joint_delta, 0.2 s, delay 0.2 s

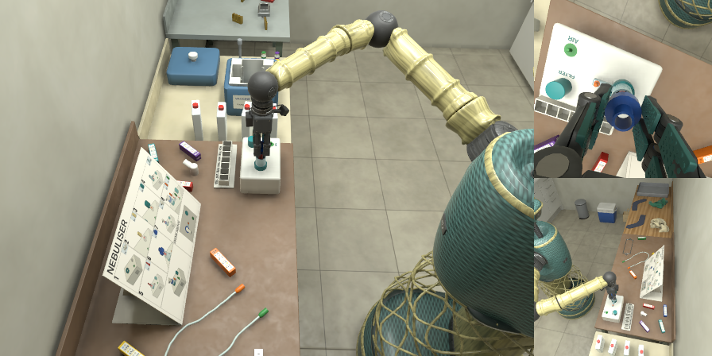R joints 113 43 74 99 106 86 -142, 764 -187 185, 0 1 -100, -26 97 1, 39. Torso joints 557. Base. Camera 575 826 1192, 11 -65 -75, -98 -19 2

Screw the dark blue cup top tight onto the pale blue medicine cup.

R496498498500494499476490 B500500500
